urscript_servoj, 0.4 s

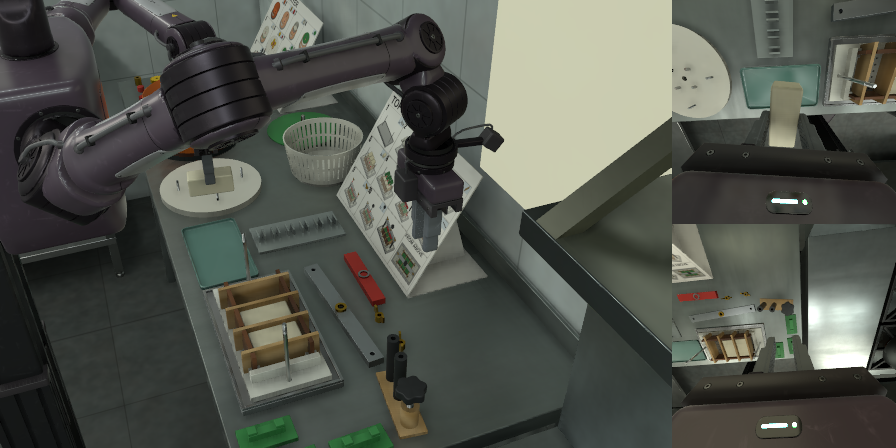R joints 139 41 -141 86 -79 35 -57, 525 -339 393, 0 0 -100, -1 -100 0, 24. L joints 106 67 -114 138 -79 -3 -29, 319 237 222, 0 -1 -100, -14 -99 1, 40. Torso joints 882. Base. Camera 124 -1076 1008, 28 77 -58, 94 -35 -2
servoj([2.4223, 0.7234, -2.4544, 1.5071, -1.3724, 0.6157, -0.9945]) # right
rq_move(200) # right
servoj([1.8422, 1.1741, -1.9835, 2.4019, -1.3783, -0.0522, -0.5123]) # left
rq_move(161) # left
set_torso([0.882])
set_base([0.000, 0.000, 0.0000])

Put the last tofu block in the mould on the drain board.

servoj([2.4210, 0.7243, -2.4544, 1.5078, -1.3707, 0.6145, -0.9937]) # right
servoj([1.9944, 0.8141, -2.0343, 2.3842, -1.2583, 0.0874, -0.1546]) # left
rq_move(165) # left
set_torso([0.883])
set_base([0.000, 0.000, 0.0002])
